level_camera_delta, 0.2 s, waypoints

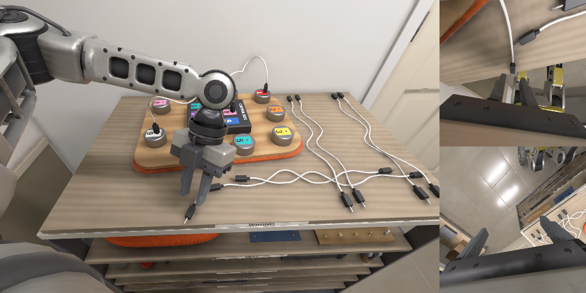R 475 133 22, 0 100 0, -90 0 44, 110. L -54 348 228, -23 91 -36, 84 0 -54, 29. Base. Head 26 43. Camera 425, 0 69 73, 100 0 0

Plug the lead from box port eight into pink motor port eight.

R499501499 L496526496480499513500 B500500500 E498500
